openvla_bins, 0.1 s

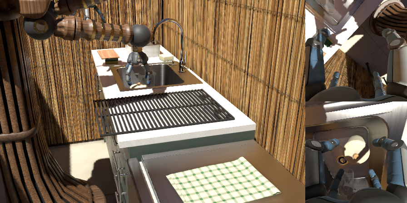R -87 -137 2083, 2 93 37, -78 -21 59, 138, tips 0 -79 179, 78 0 179, 0 78 179, -78 0 179. L -418 -495 2160, 2 93 38, 23 36 -90, 195, tips 0 110 179, 110 0 179, 0 -110 179, -110 0 179. Camera 841, -2 -93 -38

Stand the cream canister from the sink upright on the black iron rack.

128 128 128 128 128 128 180 128 128 128 128 128 128 128 128 128 128 128 128 128 128 128 128 128 128 255 128 128 128 128 128 128 128 128 128 128 128 128
